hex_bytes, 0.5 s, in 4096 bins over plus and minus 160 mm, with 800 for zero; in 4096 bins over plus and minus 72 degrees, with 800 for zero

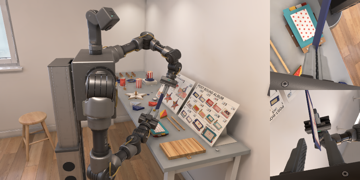R 126 539 1115, 44 -34 83, -90 -24 37, 32. L 201 494 1266, -36 89 -30, -90 -24 37, 1. Base. Camera 731, 0 34 94, 100 -1 0

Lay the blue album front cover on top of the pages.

8017FA869800800800FF5800800800800800800FFF800800800
